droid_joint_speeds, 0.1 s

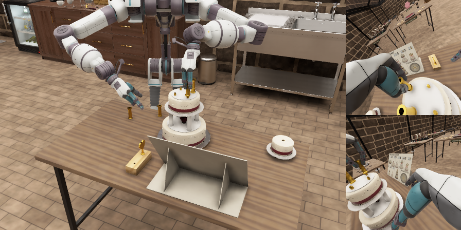R joints 72 56 -80 104 81 -24 47, 680 -97 994, -12 71 -70, 99 17 0, 84, tips 22 -14 152, 22 127 154, 8 54 93. L joints 84 47 -71 109 50 -78 55, 727 151 1112, 0 1 -100, -100 8 0, 10, tips 21 -42 153, 30 -72 154, 6 -72 154. Torso joints 550. Base. Camera 2110 132 1750, -86 -3 -51, -3 100 -1

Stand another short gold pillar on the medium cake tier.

[0.00, 0.00, 0.00, 0.00, 0.01, 0.00, -0.01, 0.29, 0.000, 0.000, 0.000, 0.000, 0.000, 0.000, 0.000, 0.000, 0.000, -0.04, 0.00, -0.01, 0.01, -0.04, 0.02, 0.02, 1.00, 0.000, 0.000, 0.000, 0.000, 0.000, 0.000, 0.000, 0.000, 0.000, 0.000, 0.000, 0.000, 0.00]
